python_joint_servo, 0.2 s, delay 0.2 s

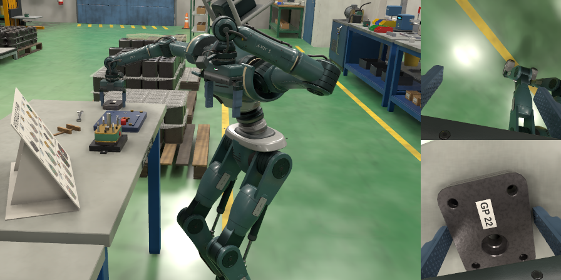R joints 67 90 -88 58 -78 72 90, 296 -713 15, 0 1 -100, -83 56 0, 98. L joints 149 80 -122 104 106 -114 31, 351 438 294, 0 1 -100, 12 -99 -1, 110. Torso joints 393. Base. Camera 970 1476 623, -46 -82 -33, -88 48 3
right.servo_j([1.172, 1.574, -1.541, 1.017, -1.359, 1.261, 1.571])
right.gripper.move(0.098)
left.servo_j([2.609, 1.389, -2.125, 1.808, 1.846, -1.996, 0.545])
left.gripper.move(0.110)
torso.move(0.393)
base.move(0.000, 0.000, 0.000)

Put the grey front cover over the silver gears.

right.servo_j([1.171, 1.574, -1.541, 1.017, -1.359, 1.262, 1.572])
right.gripper.move(0.074)
